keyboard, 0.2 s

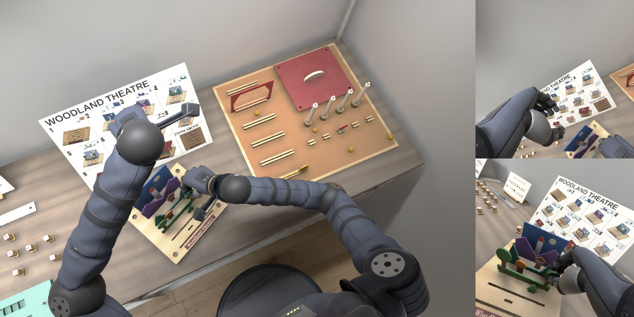R -140 978 238, -24 96 -15, -73 -8 68, 0, tips 14 42 124, 24 54 125, 5 55 125, -10 43 56, -22 42 50. L -201 698 300, 0 100 0, 56 0 -83, 30, tips 15 -24 124, 21 -69 126, 4 -69 125, -12 -70 122, -27 -72 109. Base. Camera 1083, 0 94 33, 100 0 0

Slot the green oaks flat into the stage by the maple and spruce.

R> f1 w1 L> x1
